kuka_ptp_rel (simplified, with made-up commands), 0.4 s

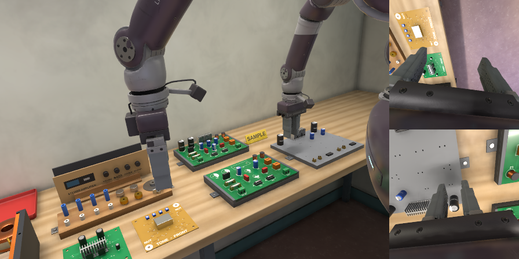R joints 38 25 53 78 2 24 -6, 354 -416 72, 0 1 -100, 56 83 1, 27. L joints -1 38 -4 101 0 46 37, 494 178 235, 0 0 -100, -59 81 0, 94. Torso joints 756. Base. Camera 205 538 482, 47 -81 -36, -88 -46 -11

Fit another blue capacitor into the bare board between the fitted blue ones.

R: PTP_REL {A1 12.84, A2 6.04, A3 -4.03, A4 -6.23, A5 -0.05, A6 4.28, A7 -12.31}
